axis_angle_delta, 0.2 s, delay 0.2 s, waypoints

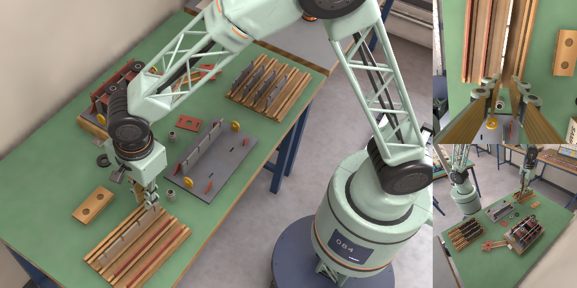R 448 -522 951, -2 0 -100, -9 -100 0, 19. Base. Camera 878 -60 2001, -52 -31 -80, -54 84 3

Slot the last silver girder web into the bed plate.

position: 6.8 0.1 -1.5; rotation: 0.06 -0.99 -0.10 1.4
base: 0.0 0.0 0.0
